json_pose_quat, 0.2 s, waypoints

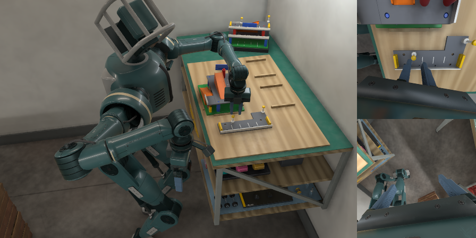R 287 -385 257, 0 0 -100, 0 -100 0, 110. L 420 141 89, 0 1 -100, 99 11 0, 26. Base. Camera 446 -1041 1071, -18 73 -66, 98 21 -4
{"right": {"position": [0.287, -0.385, 0.257], "rotation": [0.000, -1.000, 0.000, 0.000], "gripper": 0.110}, "left": {"position": [0.420, 0.141, 0.089], "rotation": [0.002, -0.668, -0.745, -0.004], "gripper": 0.026}, "base": [0.000, 0.000, 0.000]}

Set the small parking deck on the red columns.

{"left": {"position": [0.439, 0.134, 0.093], "rotation": [0.002, -0.791, -0.612, -0.004], "gripper": 0.020}}
